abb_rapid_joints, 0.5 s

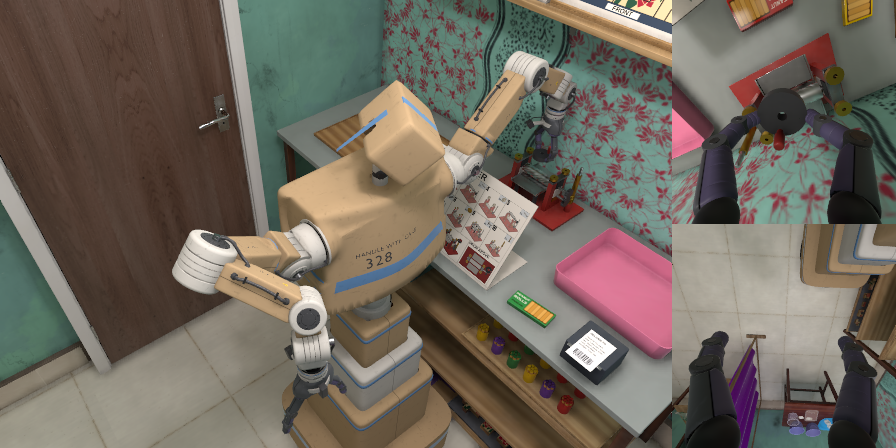R joints -13 134 16 133 -56 28 64, 273 -383 229, 0 0 -100, 0 100 0, 126, tips 0 -74 146, 0 74 147. L joints 7 134 -95 81 -4 52 59, -9 740 218, 0 0 -100, -91 42 0, 46, tips 0 31 145, 0 -32 146. Torso joints 503. Base. Camera 784 -693 1345, -58 43 -69, 60 80 -2
T_ROB_R: MoveAbsJ [-13.3,134.1,16.2,133.0,-56.2,27.5,63.8], vmax, fine, tool0;
T_ROB_R: g_MoveTo 126.1;
T_ROB_R: Set_thumb [0.0,-74.4,146.1];
T_ROB_R: Set_index [0.0,73.6,146.7];
T_ROB_L: MoveAbsJ [7.2,133.8,-94.8,81.3,-4.2,52.2,58.7], vmax, fine, tool0;
T_ROB_L: g_MoveTo 46.0;
T_ROB_L: Set_thumb [0.0,30.8,144.9];
T_ROB_L: Set_index [0.0,-31.8,146.1];
Set_torso [503.3];
Set_base [0.0,0.0,0.0];

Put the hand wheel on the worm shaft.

T_ROB_R: MoveAbsJ [-13.1,134.0,16.1,133.2,-56.3,27.5,63.8], vmax, fine, tool0;
T_ROB_L: MoveAbsJ [-9.5,126.4,-82.2,59.3,12.4,66.1,25.0], vmax, fine, tool0;
T_ROB_L: g_MoveTo 31.0;
T_ROB_L: Set_thumb [0.0,-4.2,130.2];
T_ROB_L: Set_index [0.0,19.2,119.4];
Set_base [0.2,0.0,0.0];
